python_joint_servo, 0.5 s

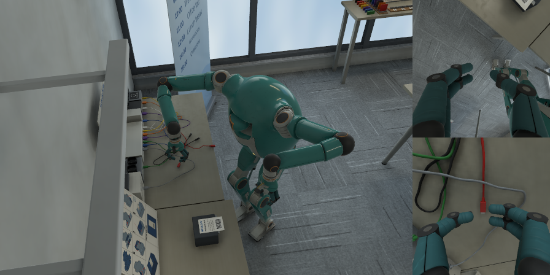R joints 84 67 -77 116 78 -75 -62, 437 -197 794, 3 2 -100, -66 75 0, 24, tips 0 -21 129, 12 20 131, -12 20 131. L joints 84 115 -61 122 -69 82 -60, 361 405 986, 1 -5 -100, 1 -100 5, 30, tips 0 24 145, 12 -23 146, -12 -23 146. Torso joints 431. Base. Camera 1141 1067 2312, -43 -59 -69, -78 62 -5
right.servo_j([1.471, 1.173, -1.336, 2.020, 1.364, -1.300, -1.084])
right.gripper.move(0.024)
right.move_thumb(0.000, -0.021, 0.129)
right.move_index(0.012, 0.020, 0.131)
right.move_middle(-0.012, 0.020, 0.131)
left.servo_j([1.462, 2.007, -1.056, 2.125, -1.196, 1.431, -1.044])
left.gripper.move(0.030)
left.move_thumb(0.000, 0.024, 0.145)
left.move_index(0.012, -0.023, 0.146)
left.move_middle(-0.012, -0.023, 0.146)
torso.move(0.431)
base.move(0.000, 0.000, 0.000)

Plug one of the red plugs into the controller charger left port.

right.servo_j([1.425, 1.129, -1.388, 1.981, 1.278, -1.238, -1.006])
right.move_middle(-0.012, 0.021, 0.131)
left.servo_j([1.461, 2.006, -1.057, 2.125, -1.197, 1.430, -1.043])
left.move_middle(-0.012, -0.024, 0.146)
